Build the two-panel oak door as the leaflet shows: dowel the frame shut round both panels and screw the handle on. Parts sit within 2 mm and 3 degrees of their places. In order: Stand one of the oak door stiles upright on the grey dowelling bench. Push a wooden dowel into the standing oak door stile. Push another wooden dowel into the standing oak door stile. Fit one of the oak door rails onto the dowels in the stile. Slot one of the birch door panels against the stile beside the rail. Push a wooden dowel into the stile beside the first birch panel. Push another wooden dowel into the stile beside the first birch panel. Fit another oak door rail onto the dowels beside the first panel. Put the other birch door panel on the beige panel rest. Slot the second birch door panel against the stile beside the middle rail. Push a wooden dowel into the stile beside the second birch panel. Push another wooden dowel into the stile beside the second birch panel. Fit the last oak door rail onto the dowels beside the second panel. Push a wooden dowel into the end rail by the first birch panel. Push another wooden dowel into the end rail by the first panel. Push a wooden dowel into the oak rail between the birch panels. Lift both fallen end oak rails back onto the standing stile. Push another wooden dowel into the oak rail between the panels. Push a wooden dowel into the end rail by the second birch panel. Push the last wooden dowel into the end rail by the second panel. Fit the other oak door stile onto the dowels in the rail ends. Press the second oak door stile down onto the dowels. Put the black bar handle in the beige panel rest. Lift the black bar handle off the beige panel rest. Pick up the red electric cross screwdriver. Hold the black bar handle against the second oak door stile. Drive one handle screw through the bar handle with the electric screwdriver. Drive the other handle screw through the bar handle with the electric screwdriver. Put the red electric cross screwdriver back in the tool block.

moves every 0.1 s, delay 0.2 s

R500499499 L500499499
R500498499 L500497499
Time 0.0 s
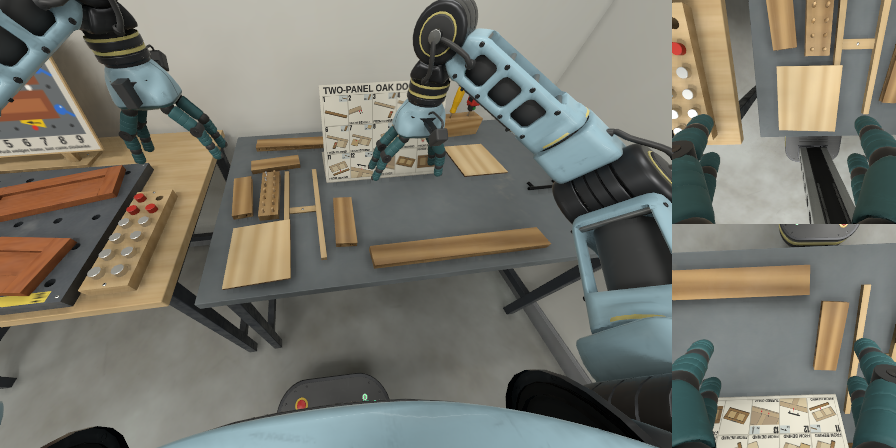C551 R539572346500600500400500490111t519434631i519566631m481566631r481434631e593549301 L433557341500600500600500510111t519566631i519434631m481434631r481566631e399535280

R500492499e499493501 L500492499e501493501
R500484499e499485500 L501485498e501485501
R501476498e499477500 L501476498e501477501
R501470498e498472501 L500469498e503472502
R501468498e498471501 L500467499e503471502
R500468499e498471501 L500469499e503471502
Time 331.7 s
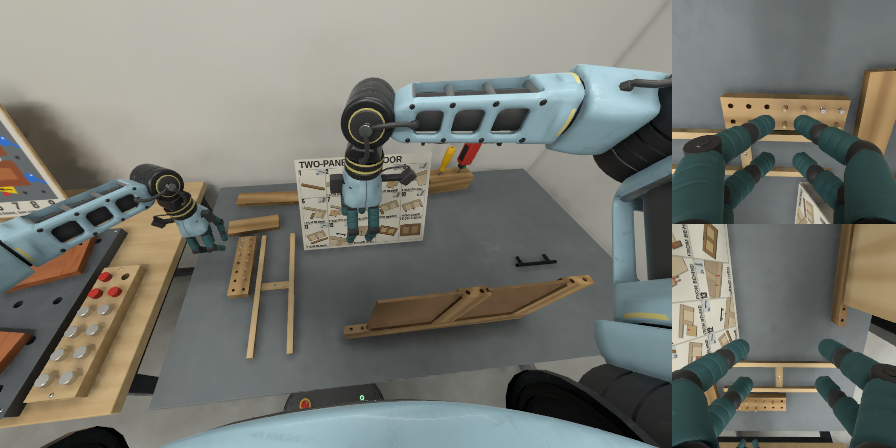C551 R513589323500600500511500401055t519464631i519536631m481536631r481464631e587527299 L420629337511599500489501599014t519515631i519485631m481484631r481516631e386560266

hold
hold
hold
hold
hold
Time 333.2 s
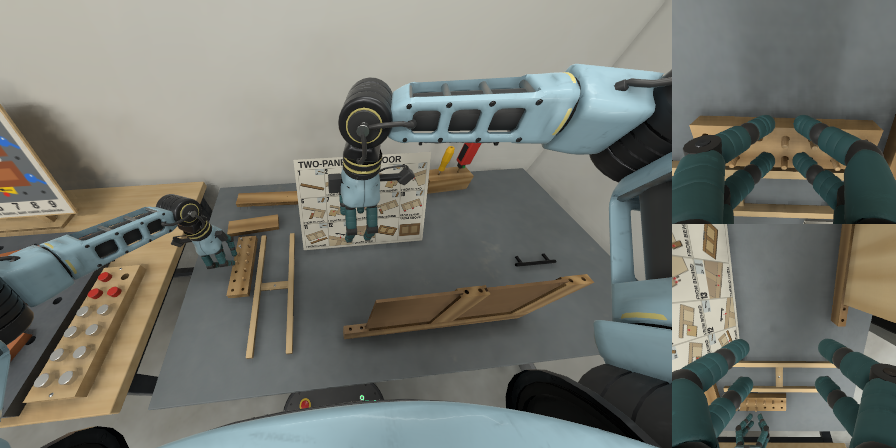C551 R513589323500600500511500401055t519464631i519536631m481536631r481464631e586527300 L419651337512599500489502599014t519515631i519485631m481484631r481516631e390568269

hold
L501501501501501500500
L501503502501501501500
L501511502
L501518500
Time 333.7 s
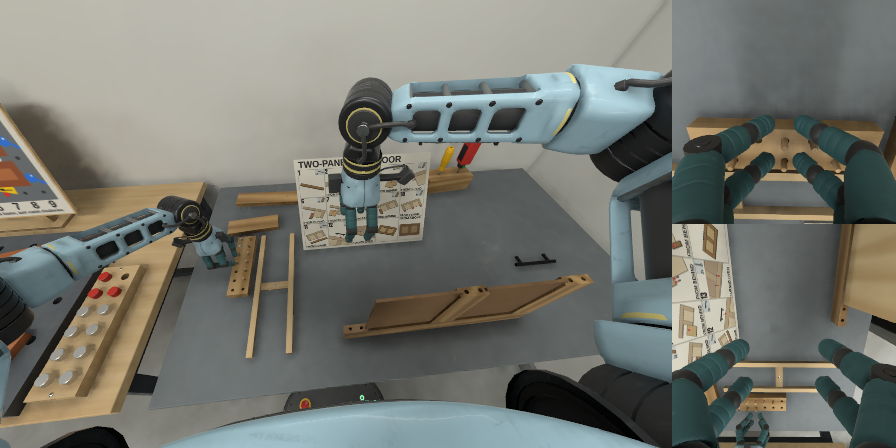C551 R513589323500600500511500401055t519464631i519536631m481536631r481464631e586527300 L419651338511599501490500599014t519515631i519485631m481484631r481516631e391568269

L501516499
hold
L500502499
hold
hold
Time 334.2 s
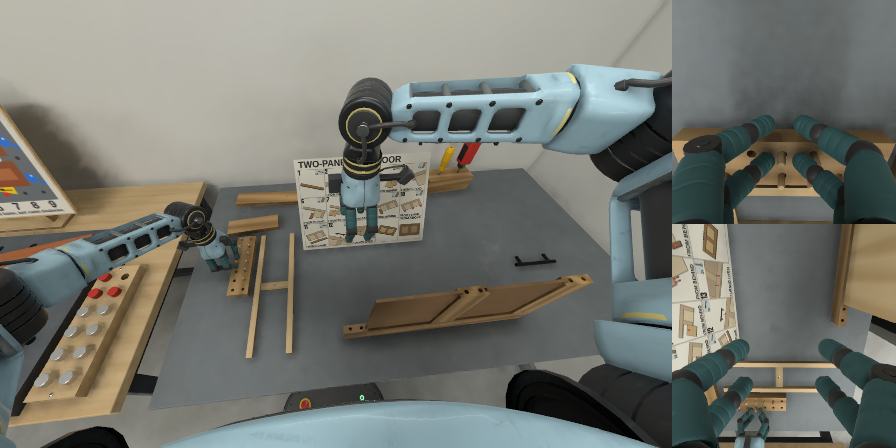C551 R513589323500600500511500401055t519464631i519536631m481536631r481464631e586527300 L419656338511599501490500600014t519515631i519485631m481484631r481516631e392570270

hold
Lt500496500i500504500m500505500r500495500
hold
Lt500496500i500504500m500505500r500495500
Lt500496500i500504500m500505500r500495500
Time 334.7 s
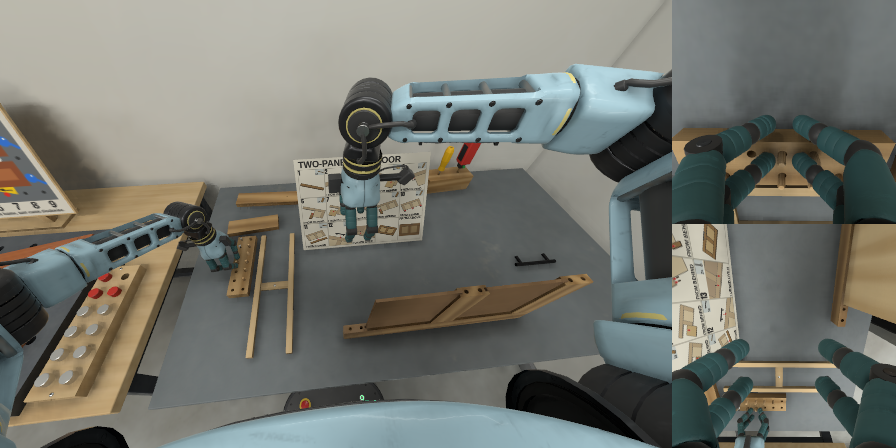C551 R513589323500600500511500401055t519464631i519536631m481536631r481464631e586527300 L419656338511599501490500600011t519514631i519487631m481486631r481514631e392571270

Lt500496500i500504500m500506500r500495500
Lt500496501i500504501r500495500
Lt500496500i500504500m500501499r500500499
Lm500503499r500497499
Lt500498498i500504498m500509497r500492497
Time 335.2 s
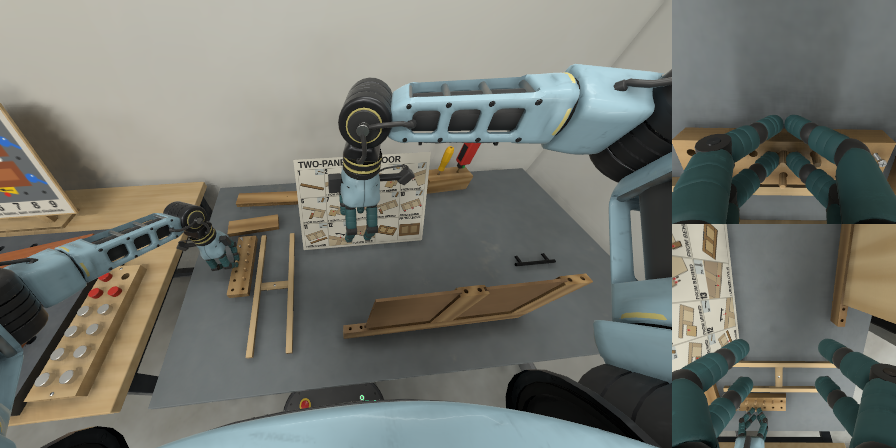C551 R513589323500600500511500401055t519464631i519536631m481536631r481464631e586527300 L419656338511599501490500600000t519507631i519492631m481488632r481510632e392571271

Lt500495497i500509495m500513495r500488495
Lt500498498i500504497m500509496r500493497
Lt500499499i500503498m500508497
Lr500494498
Li500503499
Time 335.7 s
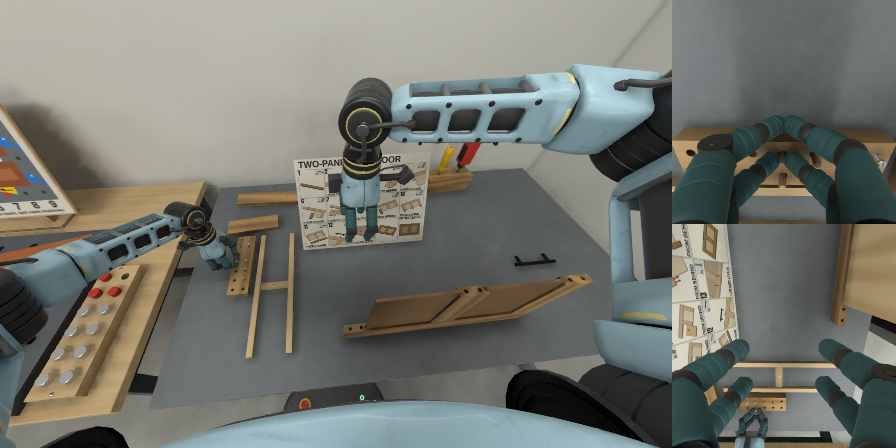C551 R513589323500600500511500401055t519464631i519536631m481536631r481464631e586527300 L419656338511599501490500600000t519506630i519494630m481489631r481508631e392571271

hold
hold
hold
hold
hold
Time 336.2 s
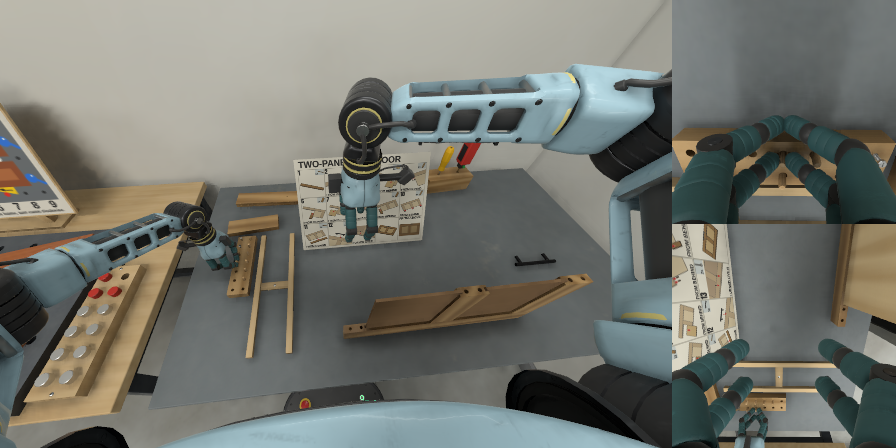C551 R513589323500600500511500401055t519464631i519536631m481536631r481464631e586527300 L419656338511599501490500600000t519507630i519493630m481489631r481508631e392571271

hold
hold
hold
hold
hold
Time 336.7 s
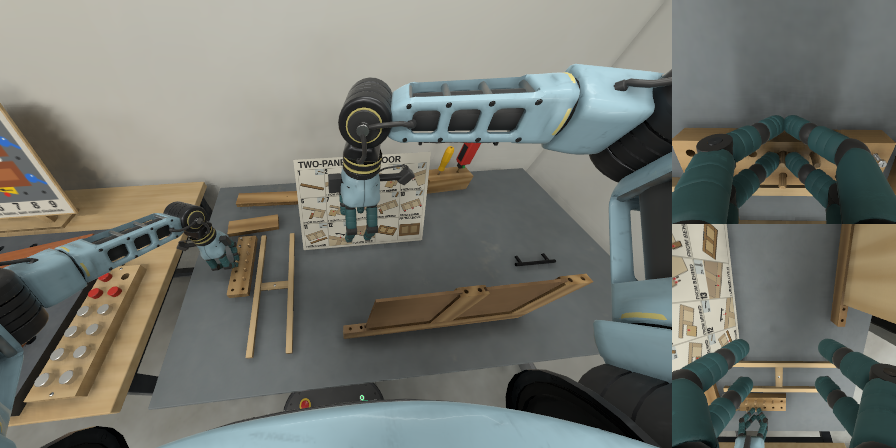C551 R513589323500600500511500401055t519464631i519536631m481536631r481464631e586527300 L419656338511599501490500600000t519507630i519493630m481489631r481508631e392571271

hold
hold
hold
hold
hold
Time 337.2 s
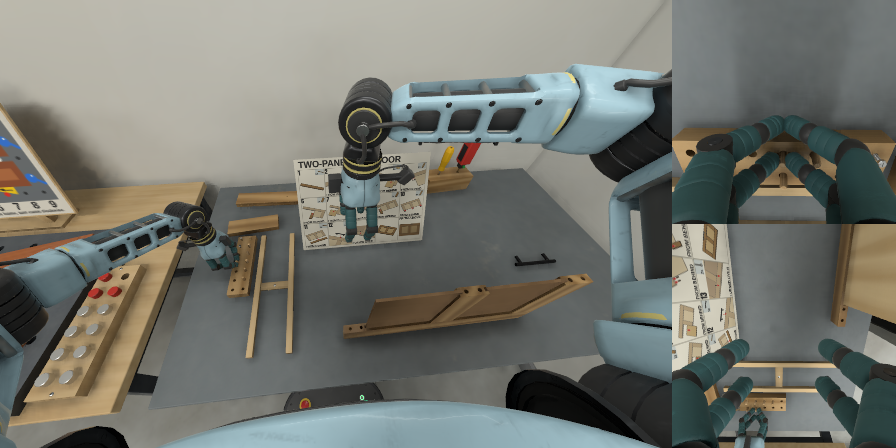C551 R513589323500600500511500401055t519464631i519536631m481536631r481464631e586527300 L419656338511599501490500600000t519507630i519493630m481489631r481508631e392571271

hold
hold
hold
hold
hold
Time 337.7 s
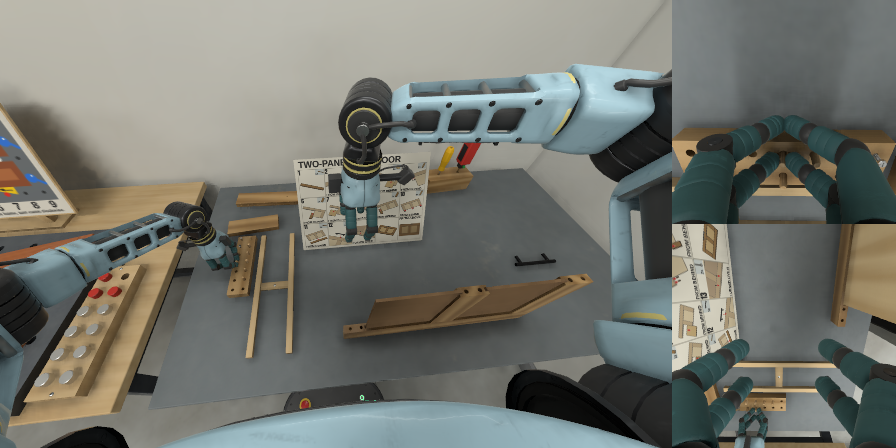C551 R513589323500600500511500401055t519464631i519536631m481536631r481464631e586527300 L419656338511599501490500600000t519507630i519493630m481489631r481509631e392571271

hold
hold
hold
hold
hold
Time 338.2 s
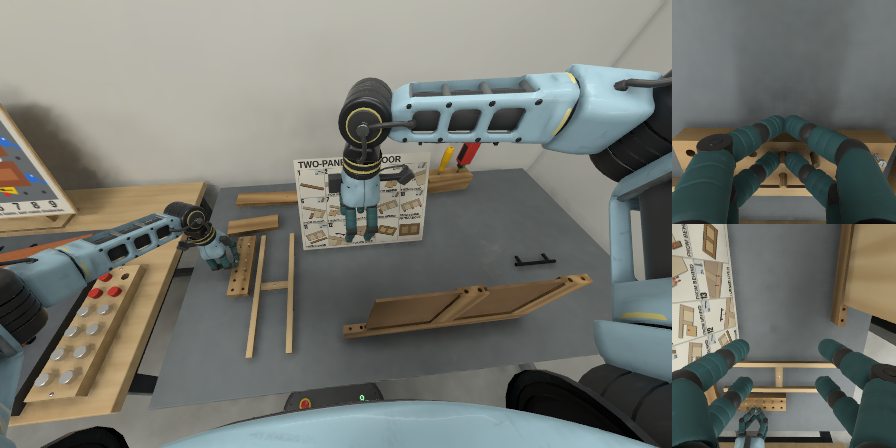C551 R513589323500600500511500401055t519464631i519536631m481536631r481464631e586527300 L419656338511599501490500600000t519507630i519493630m481489631r481509631e392571271

hold
hold
hold
hold
hold
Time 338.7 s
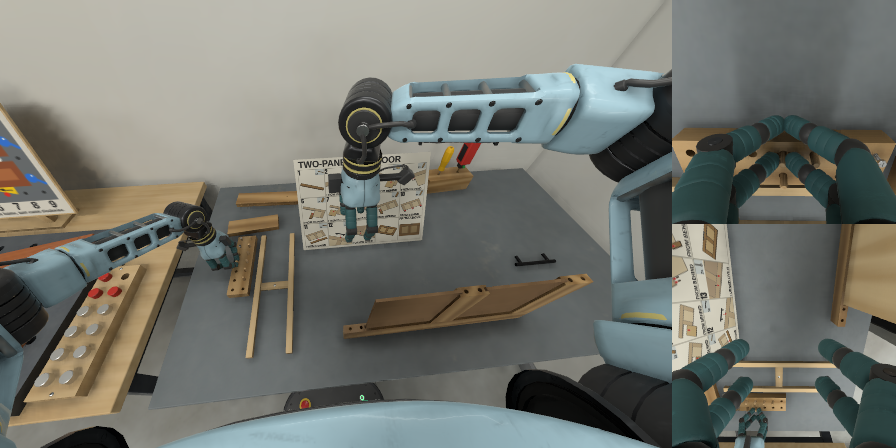C551 R513589323500600500511500401055t519464631i519536631m481536631r481464631e586527300 L419656338511599501490500600000t519507630i519493630m481489631r481509631e392571271

hold
hold
hold
L501492500
L504484498
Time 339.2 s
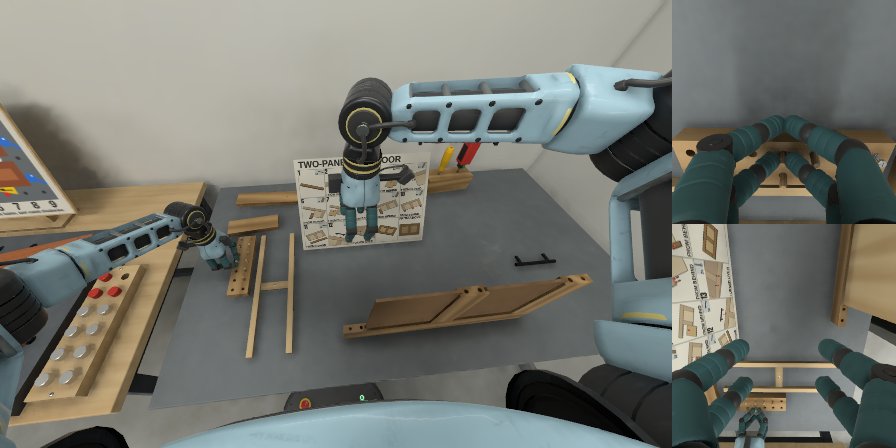C551 R513589323500600500511500401055t519464631i519536631m481536631r481464631e586527300 L419656338511599501490500600000t519507630i519493630m481489631r481509631e392571271

L523478489
L545477478
L563478470
L569479467
L570479466e506495510
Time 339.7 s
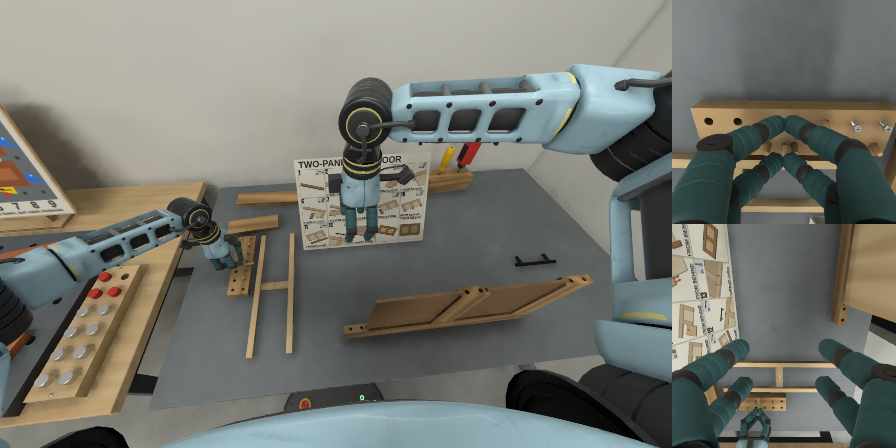C551 R513589323500600500511500401055t519464631i519536631m481536631r481464631e586527300 L428650334510599501490500600000t519507630i519494630m481493630r481506631e390568269

L570479466499500499500
L570479466
L571479466
L571479466
L570479466
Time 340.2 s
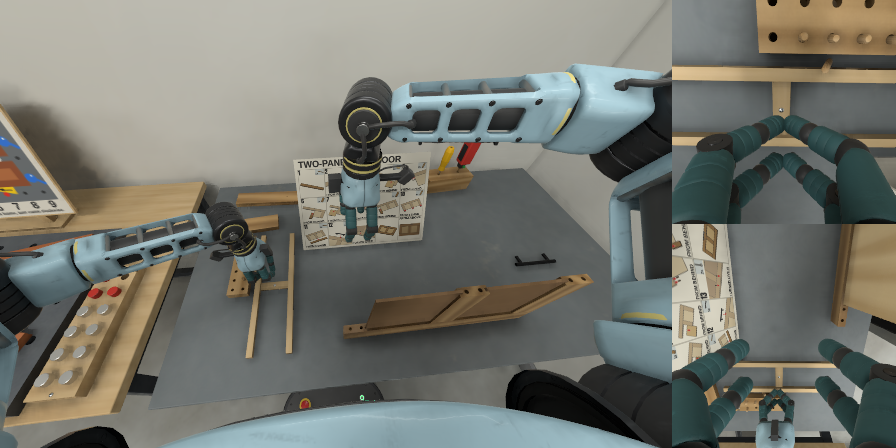C551 R513589323500600500511500401055t519464631i519536631m481536631r481464631e586527300 L460640319511599501490500599000t519507630i519494630m481493630r481506631e394567274

L570479466499500499500
L569479467
L569479467e547502530
L569479466e553499529
L569479466e558500526
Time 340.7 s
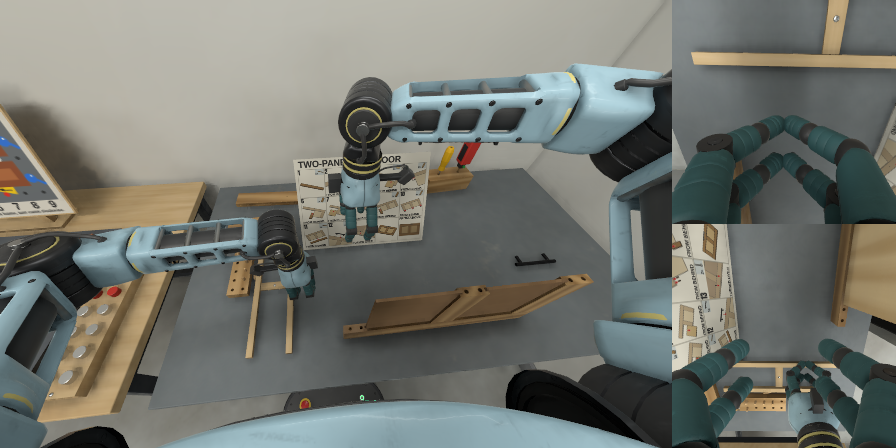C551 R513589323500600500511500401055t519464631i519536631m481536631r481464631e586527300 L486632306511599501490500599000t519507630i519494630m481493630r481506631e405569284

L565480467500499499500
L546486476
L524492487
hold
hold
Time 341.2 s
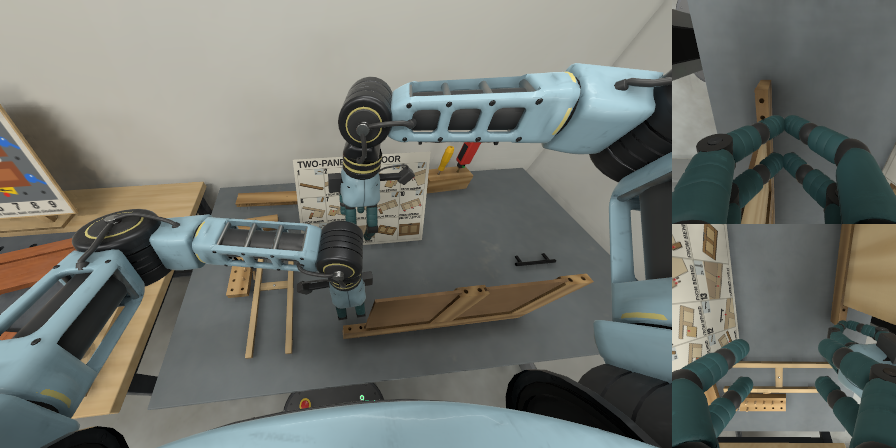C551 R513589323500600500511500401055t519464631i519536631m481536631r481464631e585527300 L512624294511599501489500599000t519507630i519493630m481493630r481506631e429569294

L499500499
hold
L494501502500508500500t499500500i500501499m500501499r500499499
L484504508500521501500t500508501i500492501m500493501r500508500
L474507513500533501500t500517501i500483501m500484501r500517500
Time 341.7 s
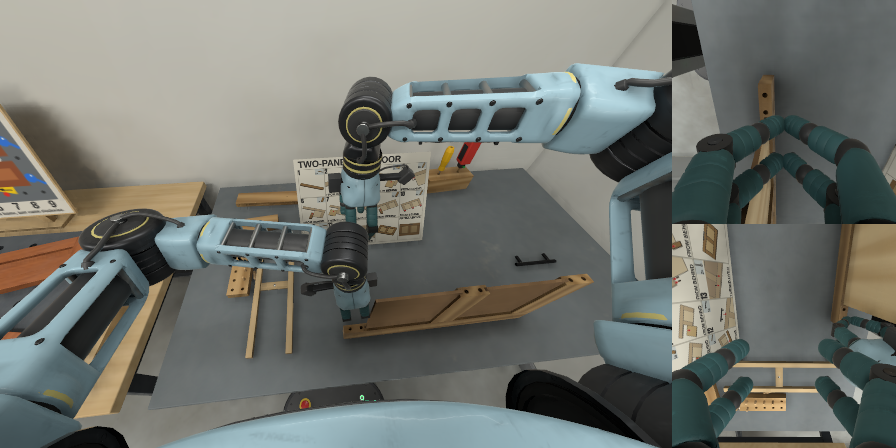C551 R513589323500600500511500401055t519464631i519536631m481536631r481464631e586527300 L512624293512599501489501599000t519507630i519493630m481493630r481506631e430569294

L468508516500540501500t500518501i500481501m500481501r500520501
L467508517501542501500
L467508517501543502500t500506500r500508500
L467509516501543502500
L467509516501543502500
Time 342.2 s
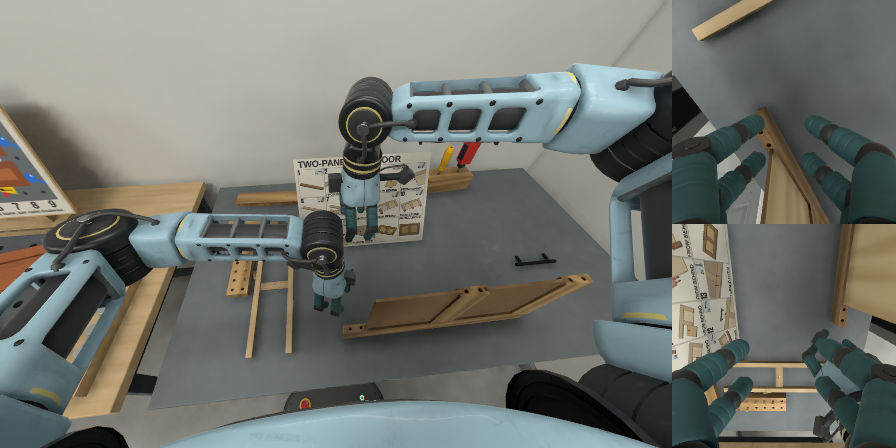C551 R513589323500600500511500401055t519464631i519536631m481536631r481464631e586527300 L502627299509599496538500593034t518526631i519475631m481475631r481525631e422567292

L467508516501543501500
L467508516502543501500
L467508516502543501500
L467508516502543501500
L467509516502543501500
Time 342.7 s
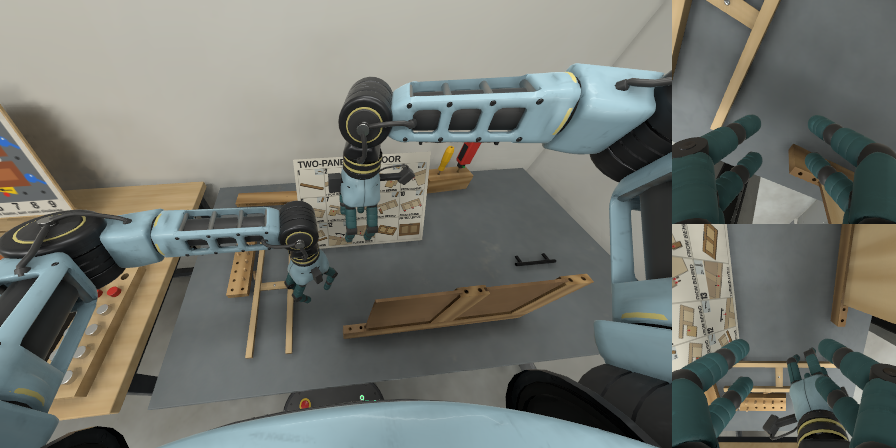C551 R513589323500600500511500401055t519464631i519536631m481536631r481464631e586527300 L488631307504600493585500552037t519527631i519473631m481473631r481527631e414564290

L467509517502542500500
L468508517502542500500
L468508516502543500500
L467508516502543500500
L467508516502543500500
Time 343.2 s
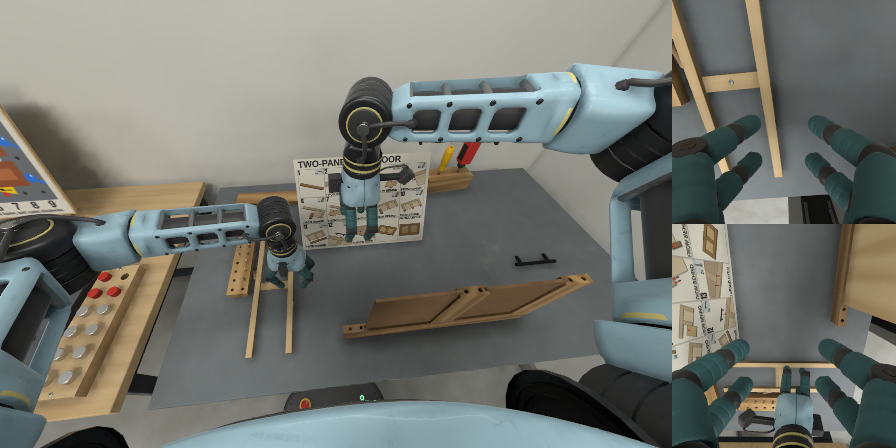C551 R513589323500600500511500401055t519464631i519536631m481536631r481464631e586527300 L472635315500600495599500486037t519527631i519473631m481473631r481527631e406562285

L468508516502543499500e488494492
L468509516502543499500
L467508516501543499500
L467509516501543499500
L467508516501542499500
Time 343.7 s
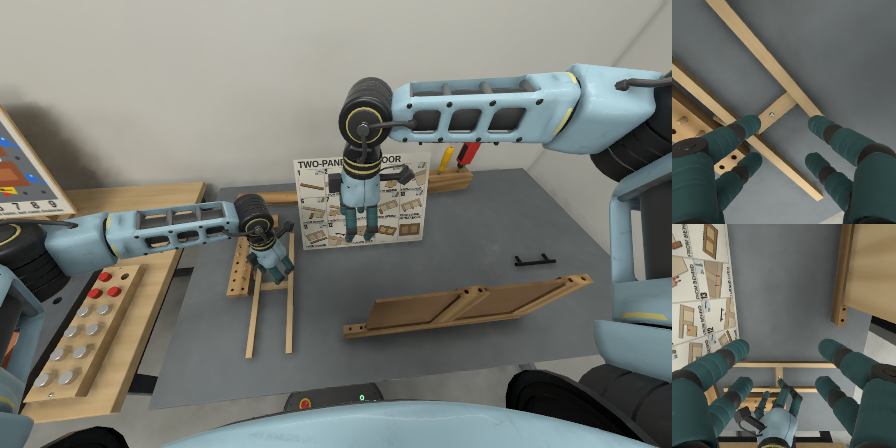C551 R513589323500600500511500401055t519464631i519536631m481536631r481464631e586527300 L460639322499600498576499435038t519527631i519473631m481473631r481527631e401561282

L468509516501542499500
L471512514501538499500
L476516512501532499500
L483523508501523499500
L490529504501514500500
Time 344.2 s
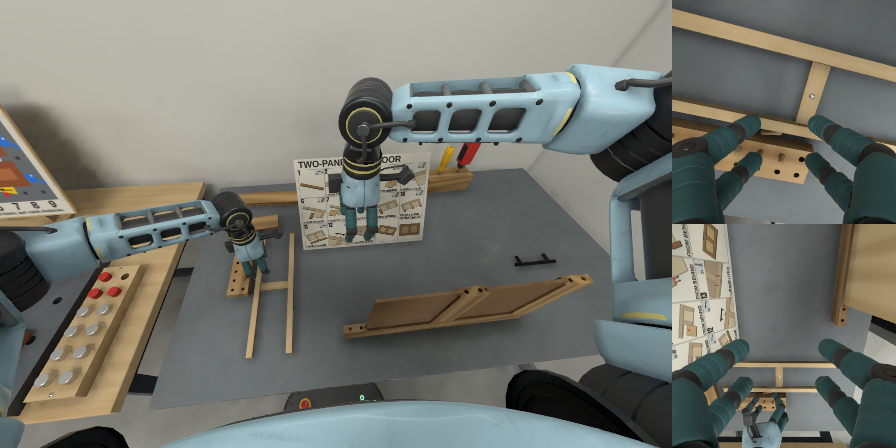C551 R513589323500600500511500401055t519464631i519536631m481536631r481464631e586527300 L446644329500600499522499402038t519527631i519473631m481473631r481527631e396561278

L495527502501507500500
L498518500
hold
hold
hold
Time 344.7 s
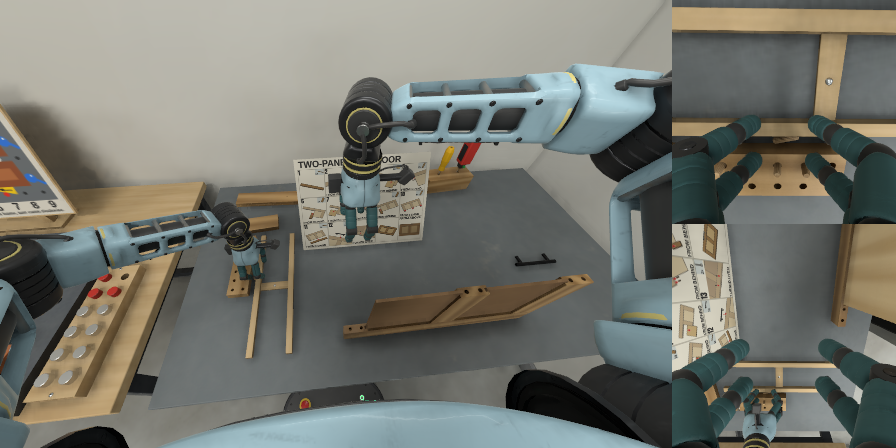C551 R513589323500600500511500401055t519464631i519536631m481536631r481464631e586527300 L443653331500600499509499400038t519527631i519473631m481473631r481527631e398565278

L501503498
L501506497500500499500
L501509497
L501508497501500498500
L501506497
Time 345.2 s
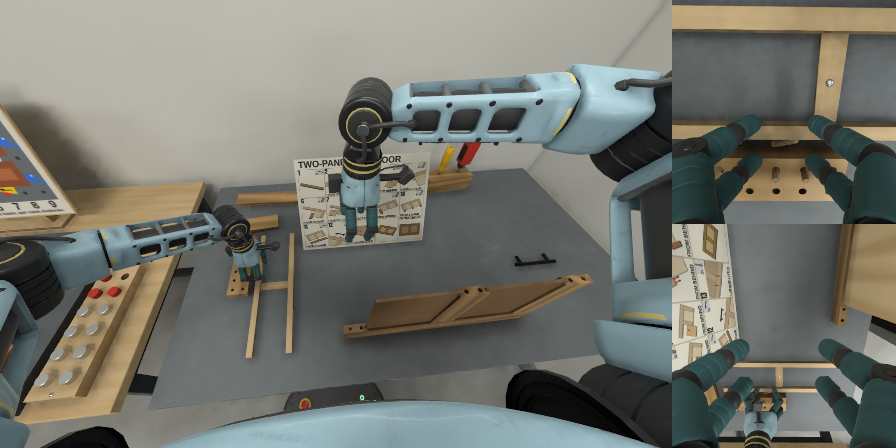C551 R513589323500600500511500401055t519464631i519536631m481536631r481464631e586527300 L443655330501600500509500400038t519527631i519473631m481473631r481527631e398565278

hold
hold
hold
L500501500
L500503500
L500504500
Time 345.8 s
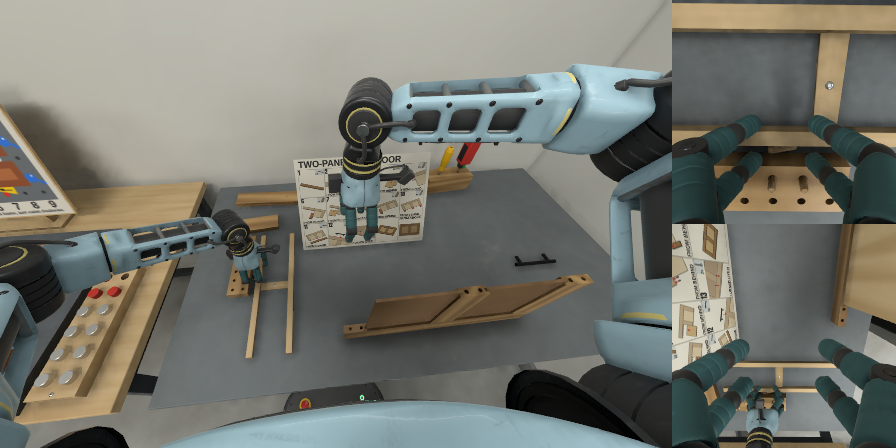C551 R513589323500600500511500401055t519464631i519536631m481536631r481464631e586527300 L443657330502600500509500400038t519527631i519473631m481473631r481527631e397567278

L500504499500500501500
L500504499
L500504499
L500503499
hold
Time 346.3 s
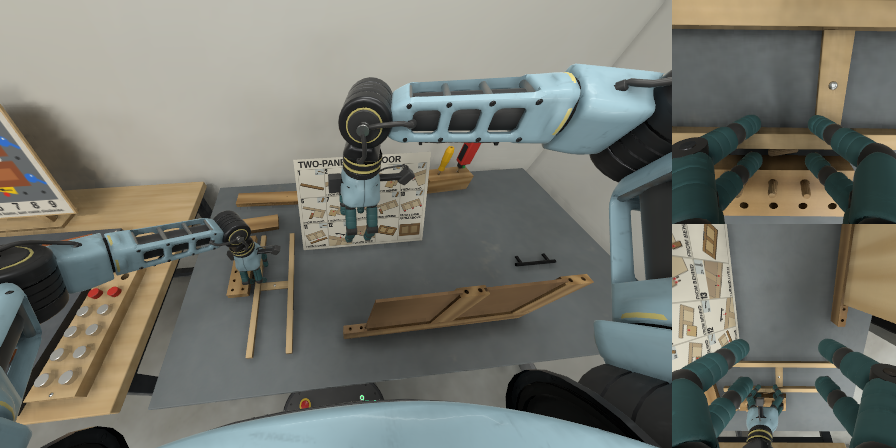C551 R513589323500600500511500401055t519464631i519536631m481536631r481464631e586527300 L443659330502600500509500400038t519527631i519473631m481473631r481527631e398567278

hold
hold
L501500496
L501500492
L502500489
L502499488
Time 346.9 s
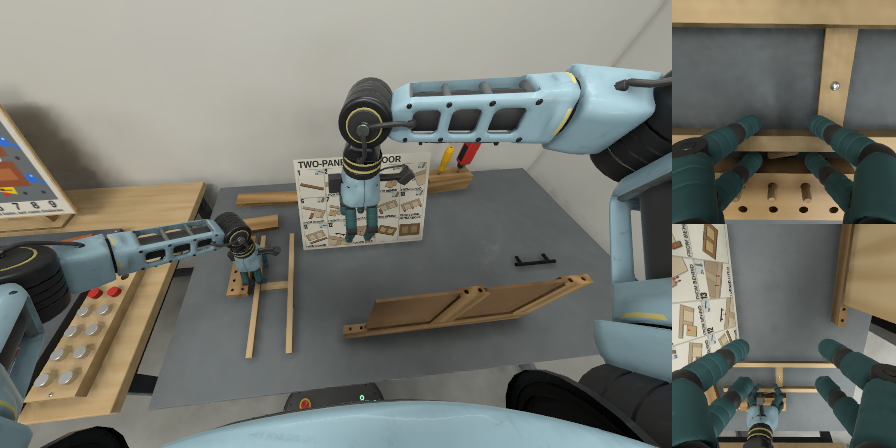C551 R513589323500600500511500401055t519464631i519536631m481536631r481464631e586527300 L443660330502600500509500400038t519527631i519473631m481473631r481527631e398568278

L501499488
L501499488
L502499487
L502500485
L502500484
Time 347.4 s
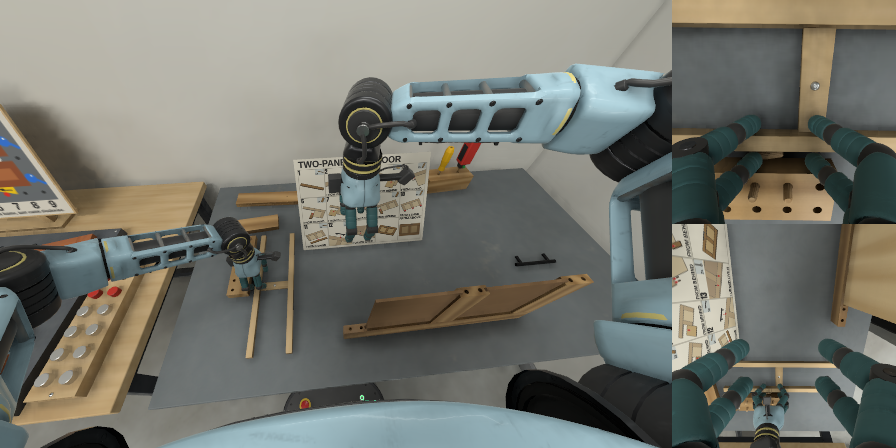C551 R513589323500600500511500401055t519464631i519536631m481536631r481464631e586527300 L443660325502600501509500400038t519527631i519473631m481472631r481527631e396567276

L502500483
L502500483
L502500483m500501500e495498495
L502500483e495495496
L502499483e496497496
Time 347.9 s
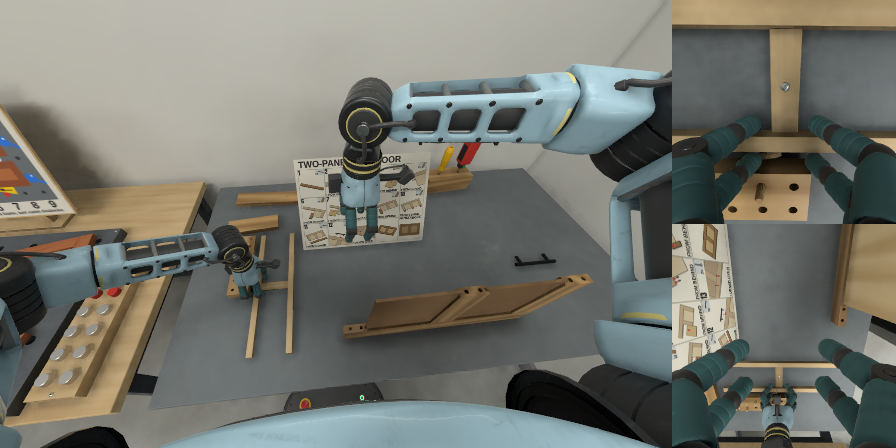C551 R513589323500600500511500401055t519464631i519536631m481536631r481464631e586527300 L444660319501600501509501400038t519527631i519473631m481472631r481527631e393567273

L502500483m500502499
L502500482
L502500482
L502499483m500500501
L502499483m500499501
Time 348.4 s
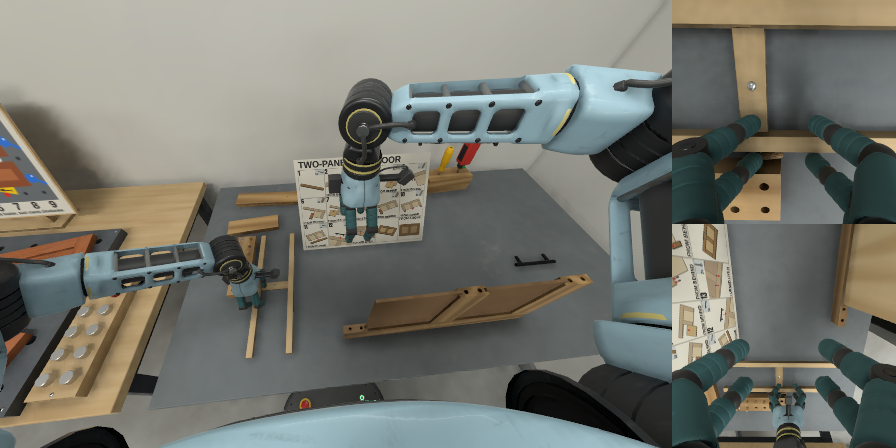C551 R513589323500600500511500401055t519464631i519536631m481536631r481464631e586527300 L445660313502600501509500400038t519527631i519473631m481473631r481527631e391566272

L502499483
L502500483
L502500484
L502500488
hold
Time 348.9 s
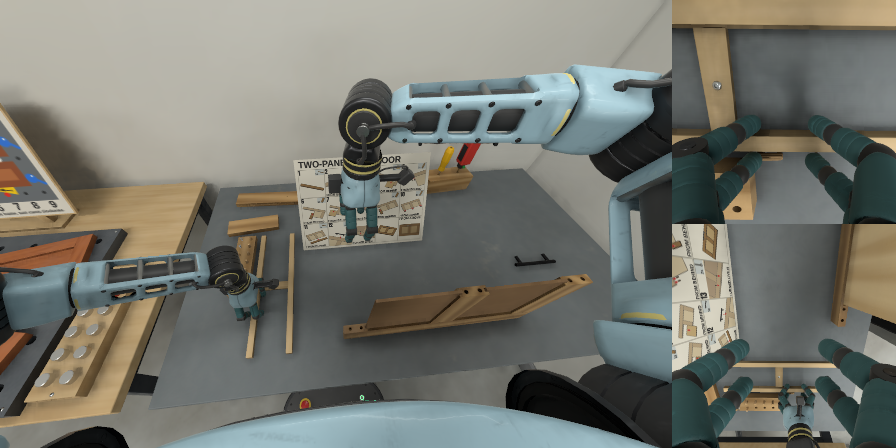C551 R513589323500600500511500401055t519464631i519536631m481536631r481464631e586527300 L445660306501600501509500400038t519527631i519473631m481472631r481527631e389566269

Lm500501499
hold
hold
Lm500501500
hold
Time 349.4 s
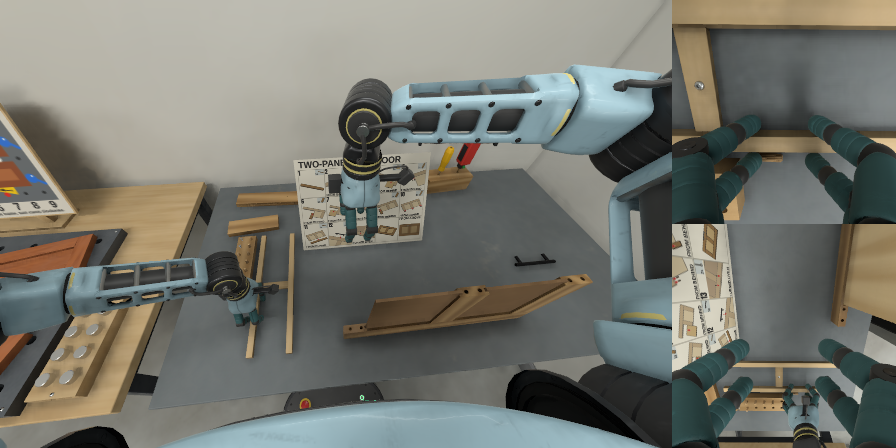C551 R513589323500600500511500401055t519464631i519536631m481536631r481464631e586527300 L445660303501600500509500400038t519527631i519473631m481473631r481527631e389566268

hold
L500489499500494500500
L499479499500487500500
L498475499500473500500
L497478498500462500500m500499500
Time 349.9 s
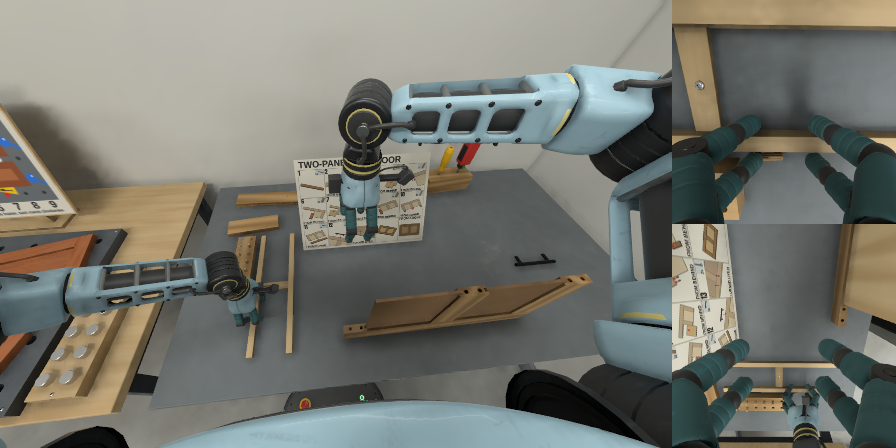C551 R513589323500600500511500401055t519464631i519536631m481536631r481464631e586527300 L445658303502600500513500401038t519527631i519473631m481473631r481527631e388565267

L496483498499451500500
L496486499499444500500e495496494
L496489499500440500500
L496490498500439501500
L495492498500439501500
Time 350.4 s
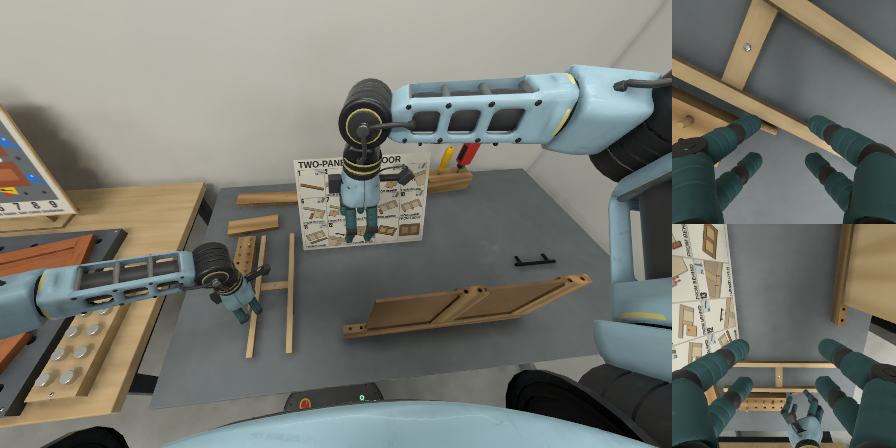C551 R513589323500600500511500401055t519464631i519536631m481536631r481464631e586527300 L444651303501600501562499422038t519527631i519473631m481473631r481527631e385564264

L495494498500439500500
L495497498500439500500
L495498498500439500500
L495499498500439500500
L496499499500439500500e499502497
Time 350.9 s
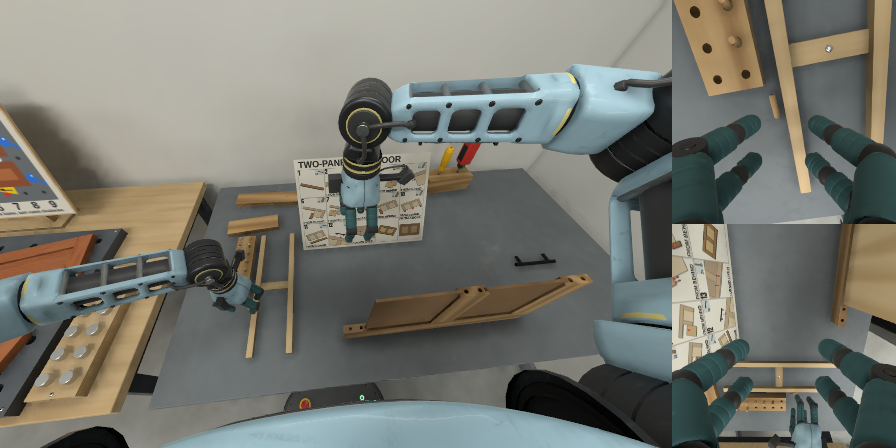C551 R513589323500600500511500401055t519464631i519536631m481536631r481464631e586527300 L442647302500600501600500508038t519527631i519473631m481473631r481527631e383565260

L496500498499439501500e499500499
L496500498499439501500
L496500498500439501500
L495499498500439500500
L495499498500439500500
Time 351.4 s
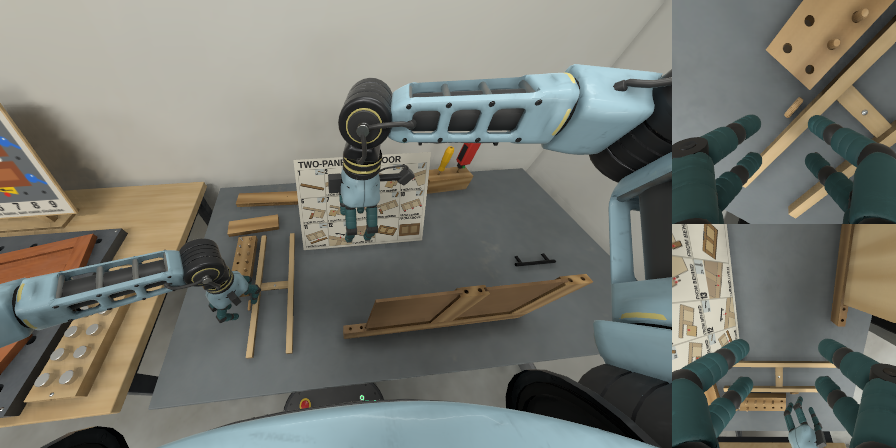C551 R513589323500600500511500401055t519464631i519536631m481536631r481464631e586527300 L439647302499600500556501583038t519527631i519473631m481473631r481527631e383566258

L495499498500439500500
L496500499500439501500
L496502498500439501500
L496503499500439500500e499502497
L495504498500439500500e499501497
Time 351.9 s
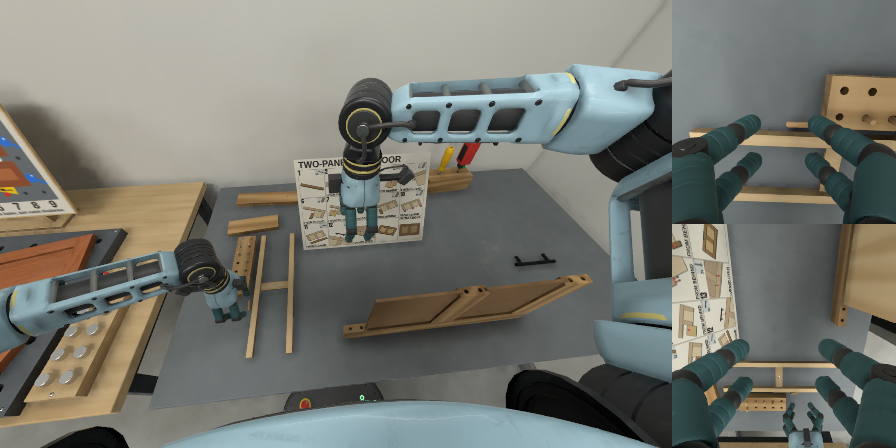C551 R513589323500600500511500401055t519464631i519536631m481536631r481464631e586527300 L437647302499600499470501595038t519527631i519473631m481473631r481527631e382568256

L495505498500439500500
L495505498500439500500
L496506498501439500500
L496505498501442500500
L497504498501459500500
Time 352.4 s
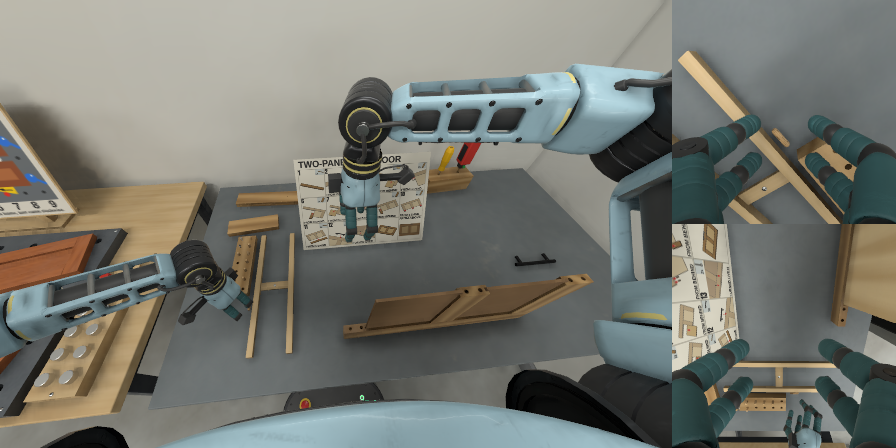C551 R513589323500600500511500401055t519464631i519536631m481536631r481464631e586527300 L435649301500600498410501544038t519527631i519473631m481473631r481527631e382568254

L498502499501478500500
L500500499
L501499499500498500500
L501499499
hold
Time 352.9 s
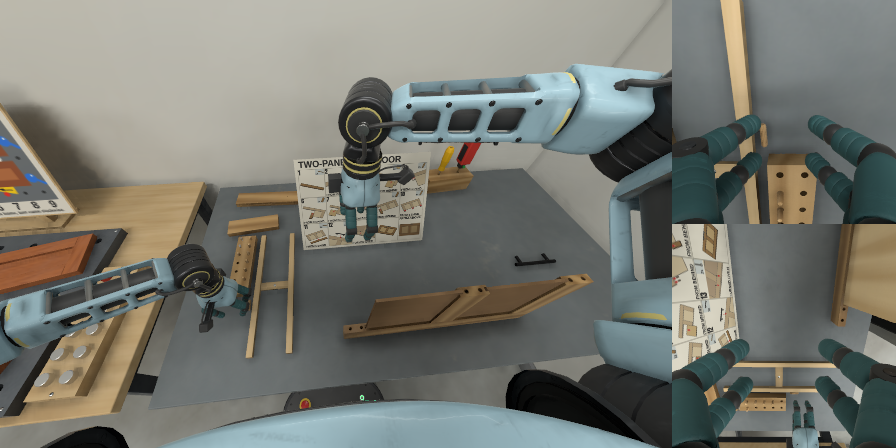C551 R513589323500600500511500401055t519464631i519536631m481536631r481464631e586527300 L434651301500600500400500491038t519527631i519473631m481473631r481527631e381569252

L501506499
L501516498
L501524498
L501524498
L501517499
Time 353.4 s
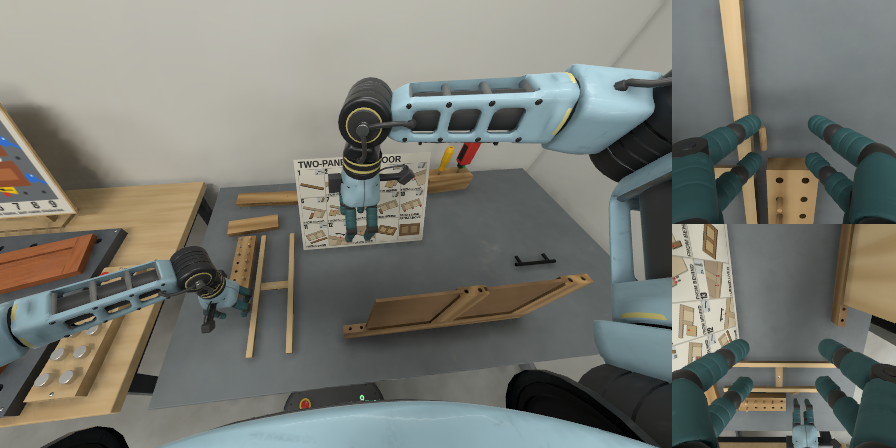C551 R513589323500600500511500401055t519464631i519536631m481536631r481464631e586527300 L434655301500600499400500491038t519527631i519473631m481473631r481527631e382571253

L500509498501500501500
hold
hold
L501499499500500500500
hold
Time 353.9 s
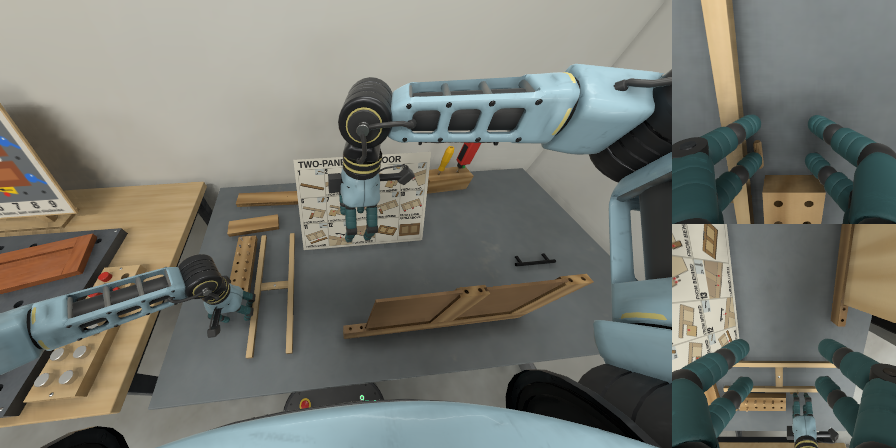C551 R513589323500600500511500401055t519464631i519536631m481536631r481464631e586527300 L434660301500600500400500491038t519527631i519473631m481473631r481527631e383573253

hold
L501500500
L500501499
L496501499
L491500498
L487499498
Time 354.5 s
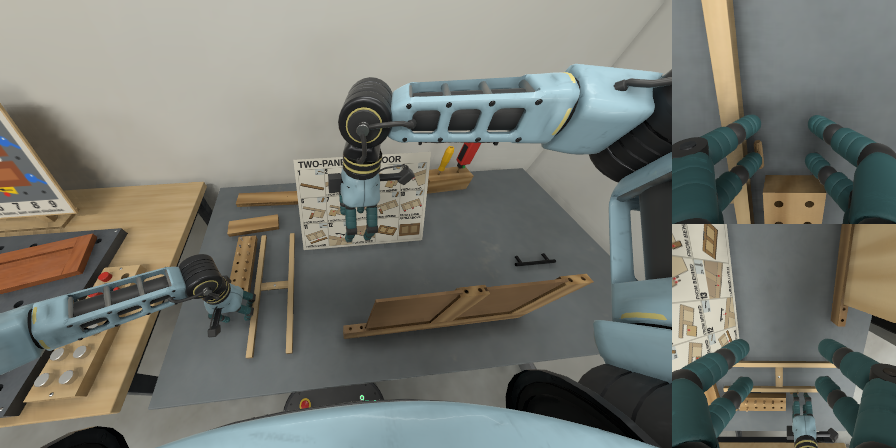C551 R513589323500600500511500401055t519464631i519536631m481536631r481464631e586527300 L434660301500600500400500491038t519527631i519473631m481473631r481527631e383573253

L485500497m500501500
L485501497
L485501498
L485500498
L486499498
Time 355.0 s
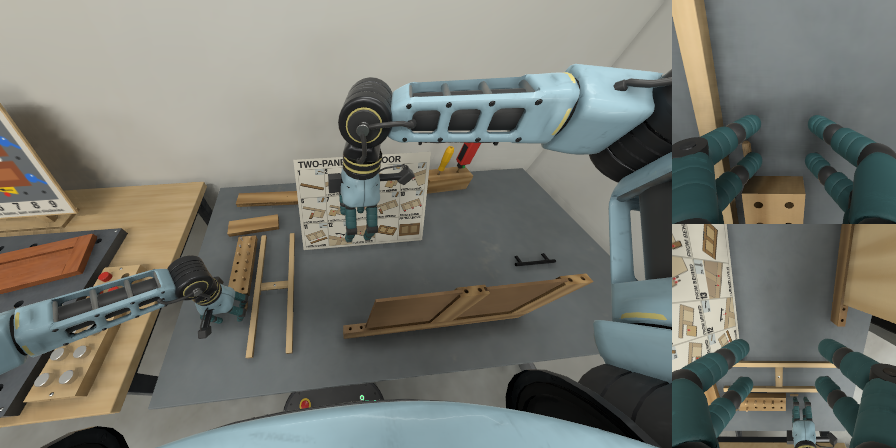C551 R513589323500600500511500401055t519464631i519536631m481536631r481464631e586527300 L428660300500600500400500491038t519527631i519473631m481473631r481527631e381571250

L490499498
hold
hold
hold
hold
